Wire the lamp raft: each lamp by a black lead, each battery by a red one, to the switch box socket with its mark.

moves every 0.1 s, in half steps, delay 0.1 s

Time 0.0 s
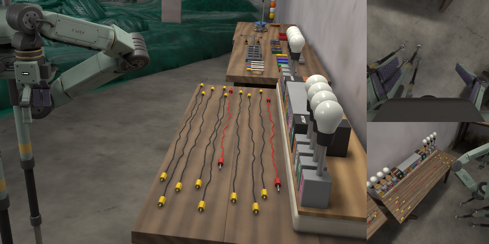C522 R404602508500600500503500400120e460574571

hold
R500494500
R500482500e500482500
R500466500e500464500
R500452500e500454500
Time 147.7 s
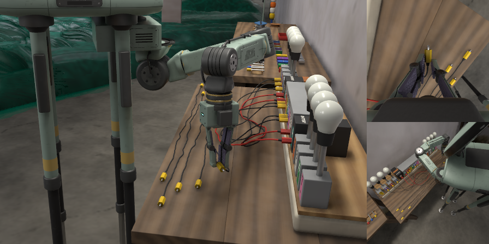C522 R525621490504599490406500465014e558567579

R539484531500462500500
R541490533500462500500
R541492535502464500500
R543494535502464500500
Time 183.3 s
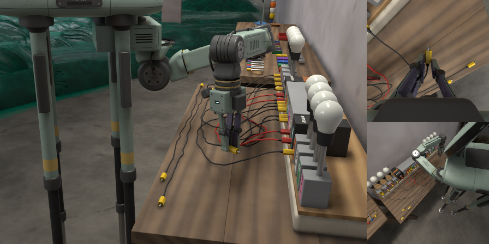C522 R533617501508599493433500426014e560566589

R555496488500464498500e496488501
R553498489500464498500e496490499
R551508491500464500500e498498498
R549516491498464500500
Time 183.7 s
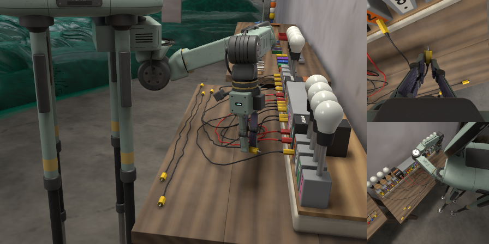C522 R545617499510599496455500411014e559565589

R548524494498466498500
R546526496500466498500
R540526497500472498500
R532522496500482500500
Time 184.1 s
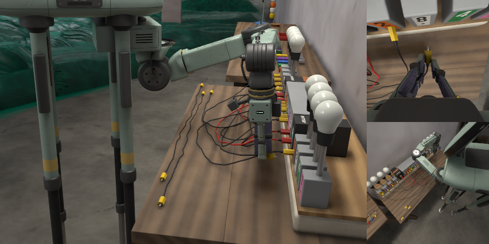C522 R555622498511599498479500402014e560567588

R520516497500492500500
R512510498
hold
hold
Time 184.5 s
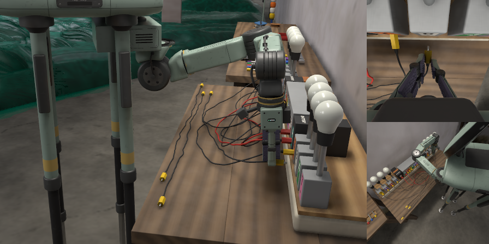C522 R559625497511599498485500401014e561568588

R500500500
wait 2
R508500499500498500500
R518500496e500498498
R520500495500498500500e498494498
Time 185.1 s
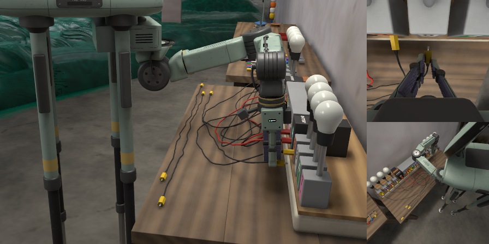C522 R560625497511599499485500401014e561568588

R518498496e500500498
R516498498e500502498
R518500498
R520500499
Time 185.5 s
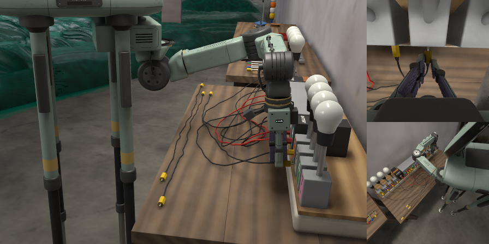C522 R564625496511599499486500401014e561568587

R522500499
R526500500
R530500500
hold
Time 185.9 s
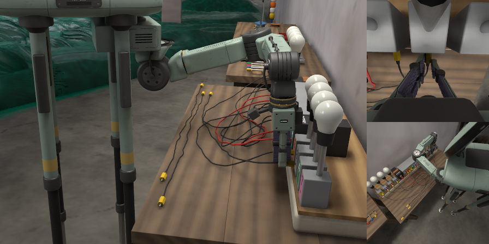C522 R566625496509600499485500401014e561569587

hold
hold
R508502501
R500502500
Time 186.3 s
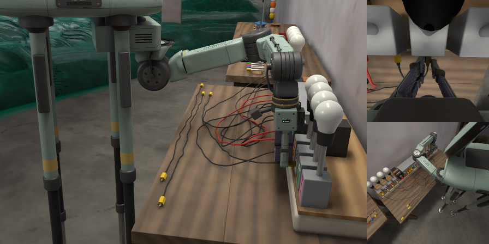C522 R566625496509600499486500401014e561570587

R498500500
hold
hold
R498500502500500498510
R498500502500500498507
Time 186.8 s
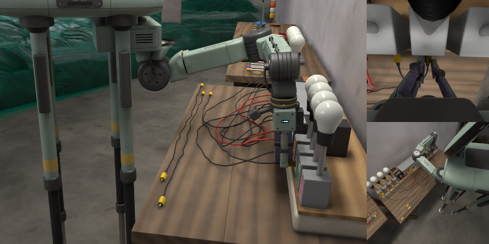C522 R566625496511599498486500401014e561569587

hold
hold
hold
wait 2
R500500498
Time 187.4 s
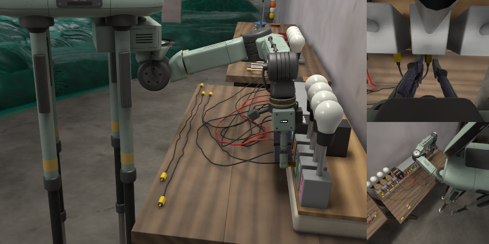C522 R566625496512599498486500401021e561569587

hold
hold
hold
R498488500
R496474501
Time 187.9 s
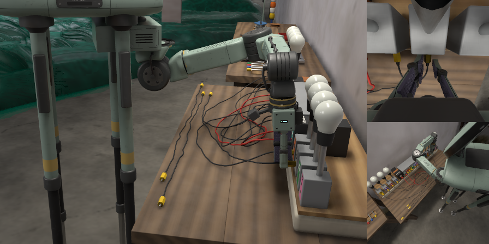C522 R566624496512599498486500401021e561569587

R491454505500498500500e490470503
R482446515500496502500
R462452535500492502500
R445468554500488502513e506500542
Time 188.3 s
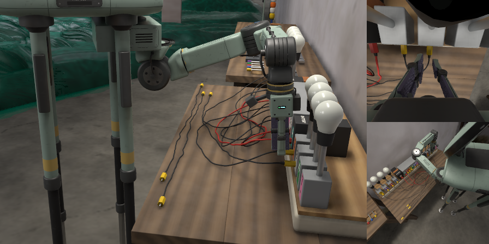C522 R561614499511599499489500401021e559563590

R437480569500484500500e509506553
R442490580500482502500e503496564
R456496593502480502500
R469502601503478504500
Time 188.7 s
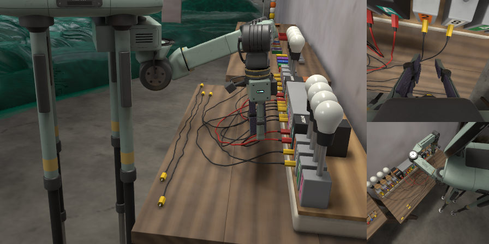C522 R549611516511599500502499400034e560562605

R482504605501478504500
R487506611501478504500e484502607
R488506609501478504500
R489506611503478504500
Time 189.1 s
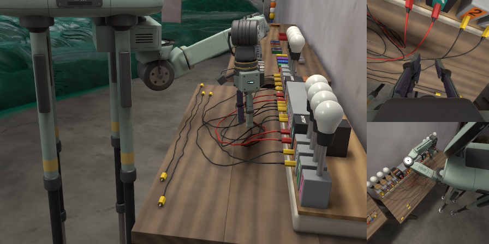C522 R546612539509600501518499402034e557563627

R489506611502478502500
R489506611500478502500
R489506611501478504500
R489506609501478504500
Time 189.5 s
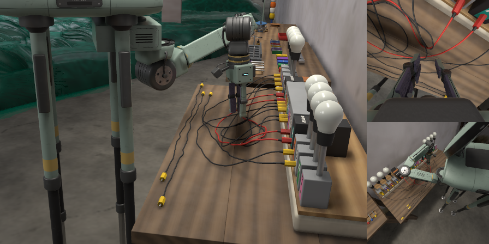C522 R544613562508600502533499406034e548568650

R490506608502478502500
R489504609502478502500e409508601
R489504611501476504500e385500604
R489504611500478502500e372498594
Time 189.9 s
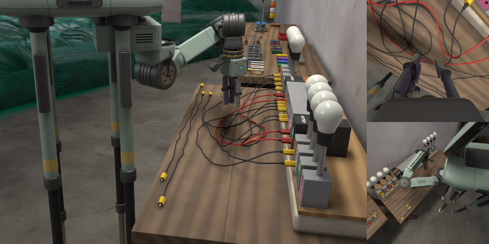C522 R541614585506600503548499412034e529571672

R489506611500478502500e364506583
R488506609500478502500e360506565
R488506609500478502500e352504552
R490504608500478502500e349494535
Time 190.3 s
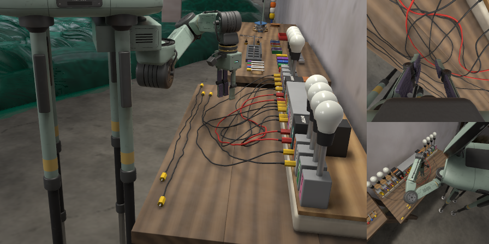C522 R539616609504600503562499421034e498573687

R490504608500478502500e360504523
R490504606500478502500e370500508
R489506609500478502500e377502499
R489504609500478502500e385492487
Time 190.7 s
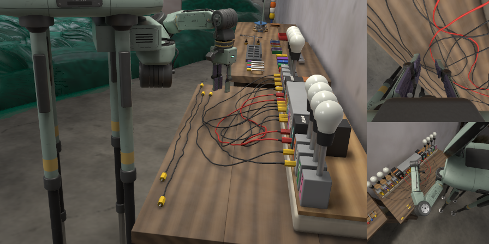C522 R536617632503600502574499433034e469574690

R489504611500478500500e399500483
R490504606502478500500e423510486
R490504608502478502500e431490479
R490506608500478502500e442486478
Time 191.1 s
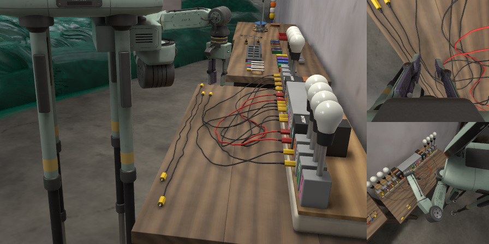C522 R534618655502600502584500445034e450574686

R491506610500478500500e455500484
R490512606500478500500
R491526596500478502500
R492544590500478502500
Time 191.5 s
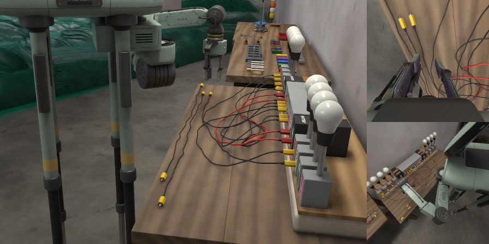C522 R531621678500600501592500460034e443576684

R496560575500480500500e486530502
R498568561500480500500
R500562544502480500500
R502548528502482500500
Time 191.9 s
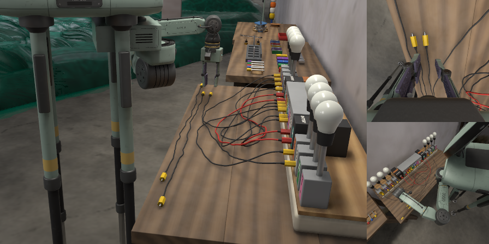C522 R530634691500600500597500474034e441583685

R502532514500488500500
R503520506500492500500
R502508502
hold
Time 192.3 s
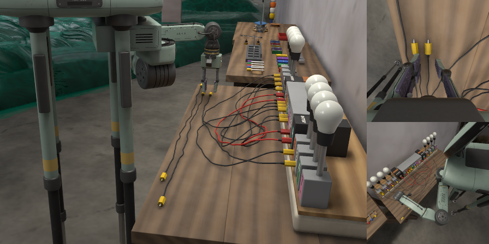C522 R531638693500600500598500481034e441586685

hold
R503508506500498500488
R503516510
R504526512500498500500
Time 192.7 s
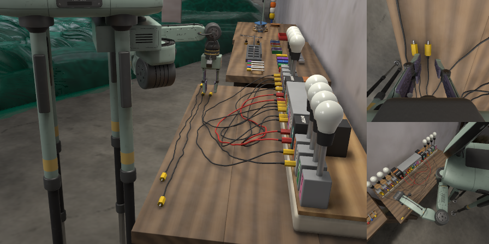C522 R531640694500600500598500481026e441587686

R504530512
R503524508500498500500e502504502
R501516504
hold
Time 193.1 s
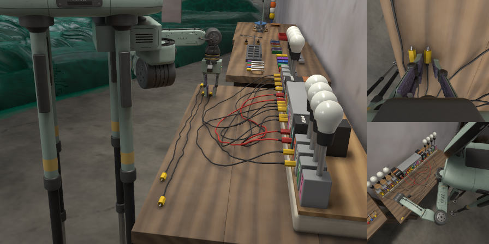C522 R531645696500600500598500483022e442588686

hold
R500500500502500500490
R500500500500500500478
R500500500500500500500
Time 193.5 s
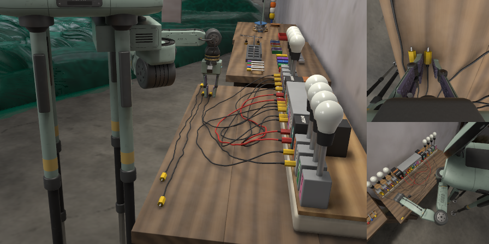C522 R531645696500600500598500483017e442588686

hold
hold
hold
hold
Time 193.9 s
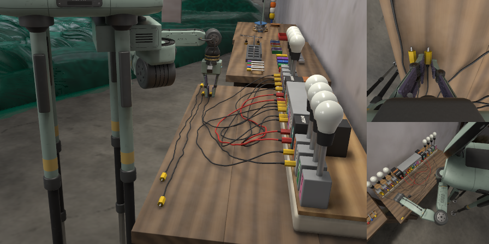C522 R531645696500600500598500483014e442588686

hold
hold
hold
R499490496
R499478492500502500500
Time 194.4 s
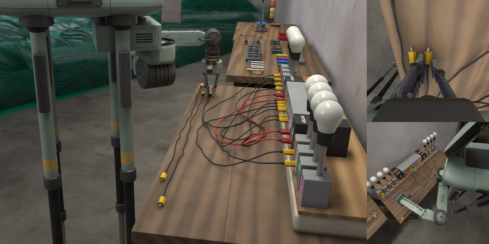C522 R531645696500600500598500483014e442588686

R501456480500506500500
R503438465500512500500
R507426449500522500500e508462497
R509424436498528500500e514460498
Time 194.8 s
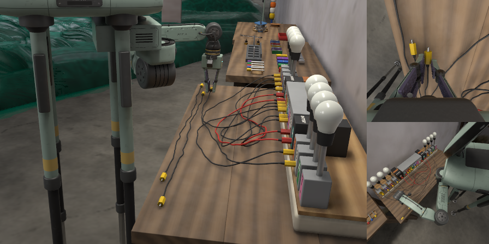C522 R532635691500600501597500476014e442582685

R512428426498530500500e520462499
R515438417498532502500
R518458409498532502500
R523478402498532500500
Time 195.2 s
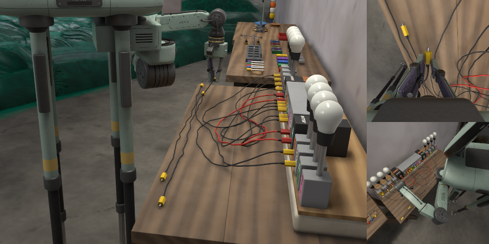C522 R535620674500600501589501455014e448575686

R526490394498532500500e552486513
R526496396498532500500e560480510
R526498392496532501500e570478509
R528500391496532501500e580480507
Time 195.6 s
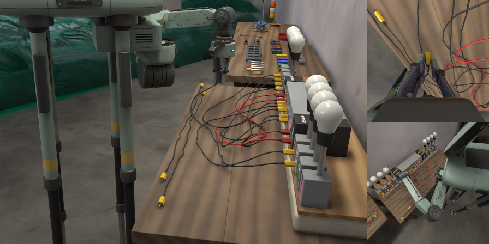C522 R540618652499600500576501435014e461571688

R528498393498532500500
R528498391498532500500
R526498394498532500500
R526498392498532500500e606472482
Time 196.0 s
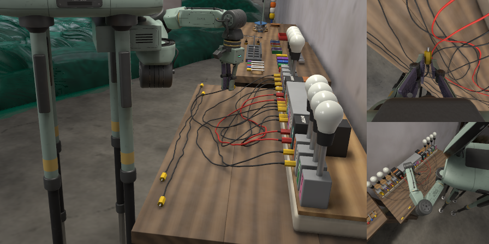C522 R545618629498600500559501419014e481566688

R528498391498532500500e614474474
R528498391498532500500e629504472
R528498393498532500500e630510462
R530498391498532500500
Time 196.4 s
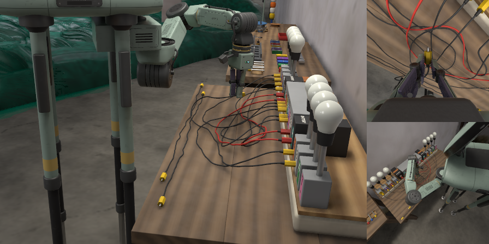C522 R551617606498600500537501407014e508564681

R528496393498532500500e617502440
R526496394498532498500e618518434
R528500393498532498500
R530504397500530500500
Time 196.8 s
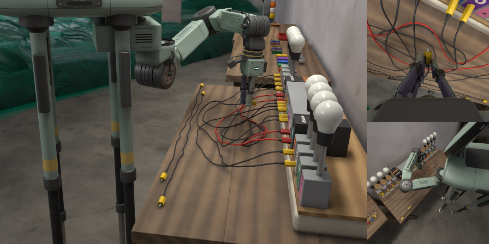C522 R557616583497600500514500401014e533565666

R535514404500530500500
R541526416498530500500
R543536434498524500500
R538536456498518498500
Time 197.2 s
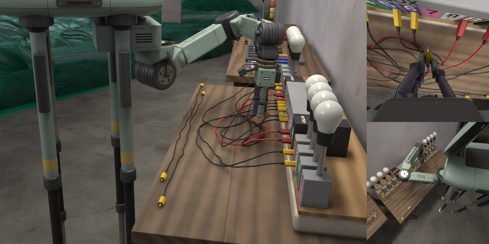C522 R564620563496600501492501400014e549568649

R525524478e515510480
R515512494
R508506501
R504502501500500500500
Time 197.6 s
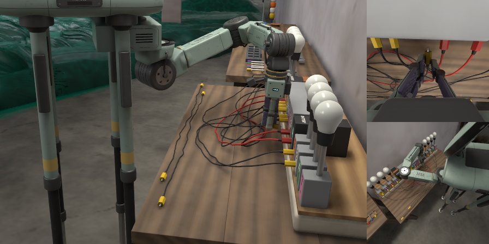C522 R569625559497600500486500401014e551569646

hold
R500500500
hold
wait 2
R508500499500500498500
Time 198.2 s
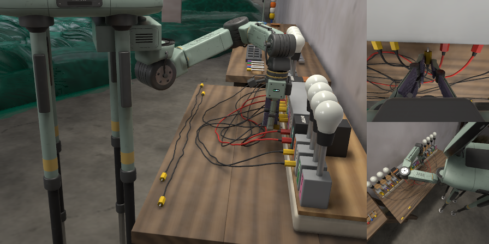C522 R570625559497600500486500401014e551569646

R518500498
R520502497500502498500
R518502498500502498500
R518500498
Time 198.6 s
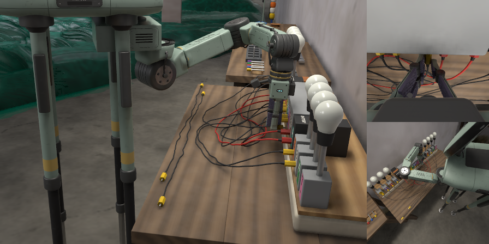C522 R573625558498600500485500401014e552570645

R518500496
R518500498
R518500498500500498500
R524500497
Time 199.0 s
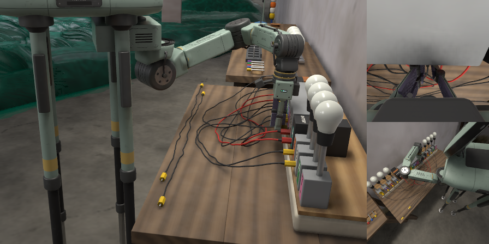C522 R576625558498600501485500401014e553571644

R524502497
hold
R516500498
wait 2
R506500499
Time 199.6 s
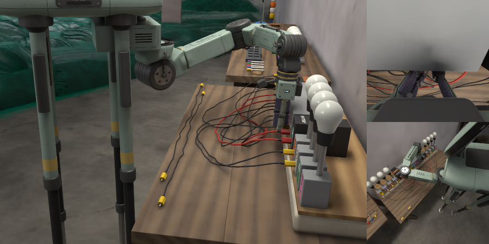C522 R577625558497600501485500401014e553571643

R498500500e493490507
R496500501
hold
hold
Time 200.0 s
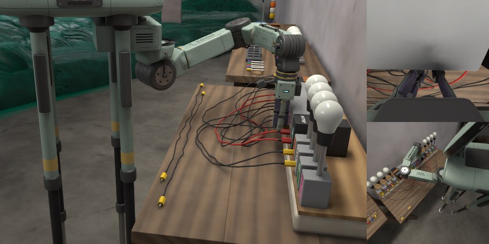C522 R577625558499600500485500401014e552570644

R498500500500500500510
R498500500500500500507
hold
hold
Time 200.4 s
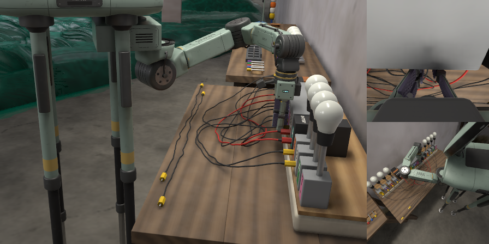C522 R577625558499600500485500401021e552570644

hold
hold
R498488500
R496474499
R490456497500502500500
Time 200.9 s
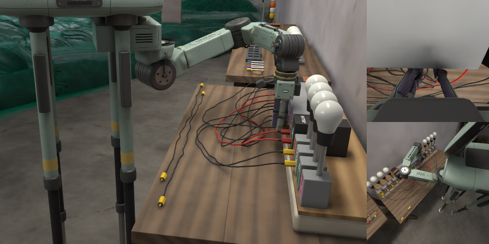C522 R577624558499600500485500401021e552569644

R477448493500506500500
R455452482500514500500
R431466471500522500513e498476482
R416480459500528498500e503478475
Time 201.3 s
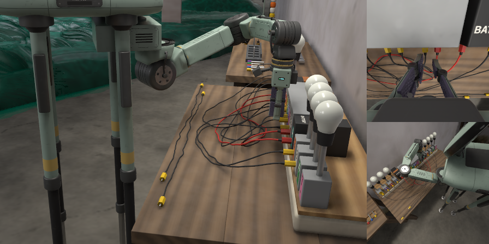C522 R569614555500600500478500402021e551564642

R411488454500532498500e510484466
R412496445500534500500e518490453
R417504441500536500500e520494443
R422508434498536498500e533516429
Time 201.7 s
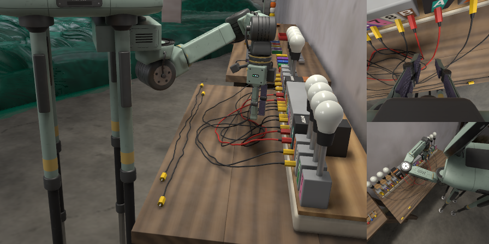C522 R551612544501600500456500410034e554561632

R428508433498536498500e538530420
R428510431498536500500
R428510433498536500500
R426510433498536498500
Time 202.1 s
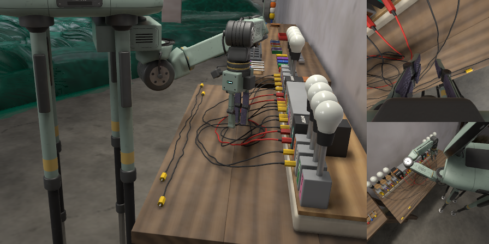C522 R535614530502600499433500425034e560565614

R426510433498536498500
R426510431498538500500
R426510431496538501500e494498408
R428510433496536501500
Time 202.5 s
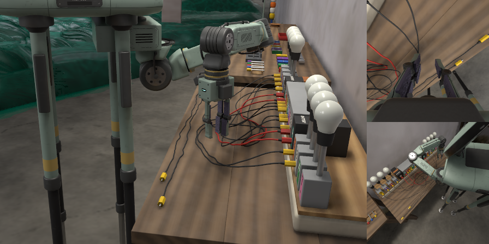C522 R519616515503600497415501447034e560564594

R428510433496536499500
R428512433496536499500
R431518437496536501500
R435532440496538501500e477518420
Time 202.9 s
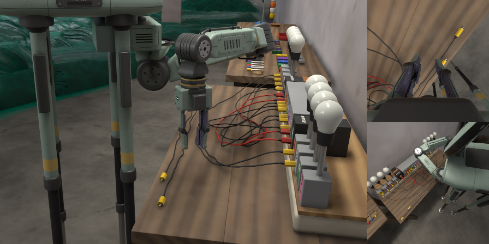C522 R504618501502600494404501471034e556566574

R444548447498536500500e478522430
R449560454496536501500e484532442
R460564459496536501500e489542451
R474558469496534501500e493536467
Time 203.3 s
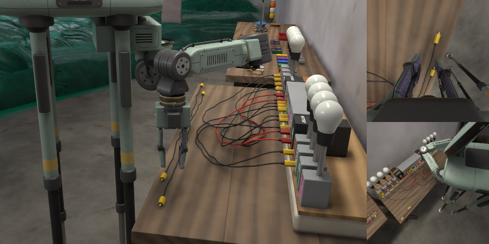C522 R492629490500600492400500498034e552573560

R485544478496528501500
R494528487496522501500
R499516492498514500500
R499508496
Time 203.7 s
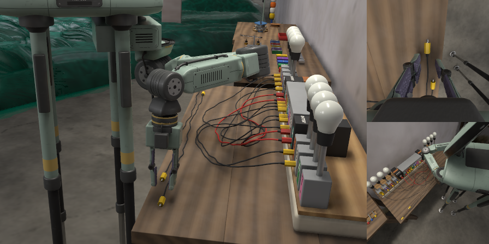C522 R489637486499600491402500517034e552577557

R500502500500502500500
hold
hold
R499508496500498500488
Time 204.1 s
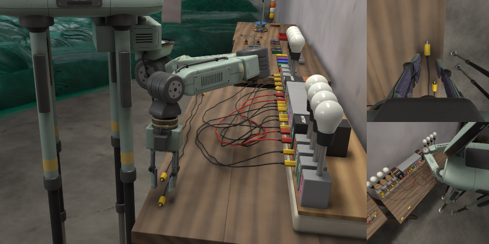C522 R489638486498600491402500519034e552578557

R499518492
R498526488500496500500
R500530488
R501524492
